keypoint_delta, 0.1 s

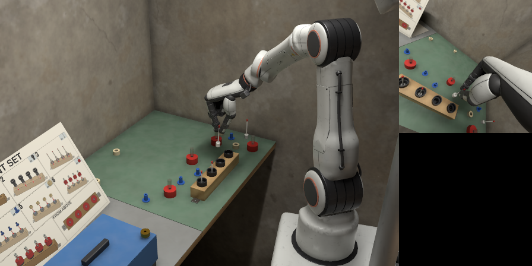R 59 802 1452, -7 100 5, -87 -8 49, 0, tips 21 51 177, 24 70 177, 9 62 92, -14 59 82, -31 59 74. Base. Camera 959, 0 49 87, 100 1 0

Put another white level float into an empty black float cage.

R504498461500500498500501498t502512496i501497498m500501498r500500499l500500499 B500500500
